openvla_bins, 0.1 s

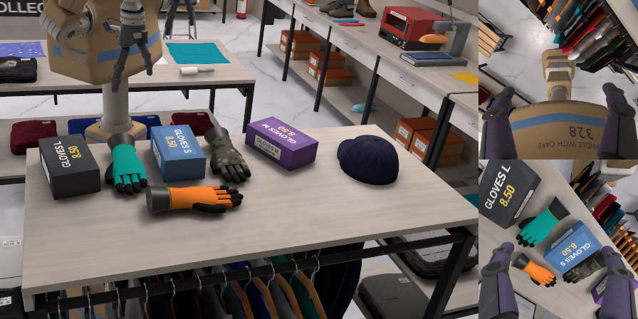R -278 -213 1298, -10 86 50, 44 -42 80, 126, tips 0 -74 146, 0 74 147. L -198 -447 1656, -10 86 50, -44 42 -80, 126, tips 0 75 146, 0 -74 147. Camera 747, 10 -86 -50

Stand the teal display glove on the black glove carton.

128 128 128 128 128 128 255 128 129 128 128 127 128 128 128 128 128 128 128 255 128 128 128 128 128 128
